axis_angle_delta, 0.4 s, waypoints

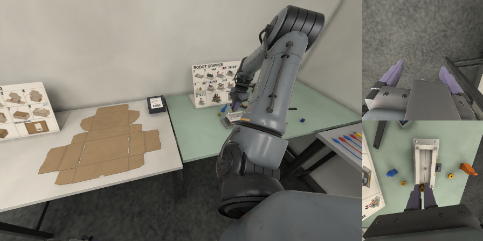R -86 -765 924, 0 0 -100, -53 85 0, 13. L 488 -49 775, 0 0 -100, 0 -100 0, 94. Base. Head -84 44. Camera 169 -82 1447, 8 -72 -69, -99 -10 0

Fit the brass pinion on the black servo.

right position: -3.8 -0.6 -2.6; rotation: -0.30 0.95 0.13 0.2; gripper: 0.0
left position: 0.0 0.0 0.0; rotation: 0.96 -0.28 -0.04 0.1
base: 0.0 0.0 0.0
